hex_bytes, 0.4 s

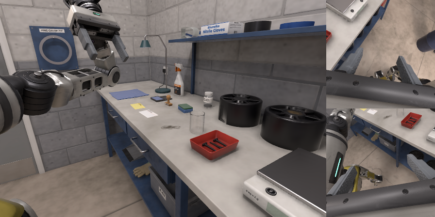R -170 21 104, 11 58 81, 99 1 -14, 110. L -129 11 435, 45 74 -51, -66 -11 -74, 74. Camera 1287, -1 33 95, 100 2 0

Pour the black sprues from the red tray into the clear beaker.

80080080080080080000088D458AC09BC7315E3807
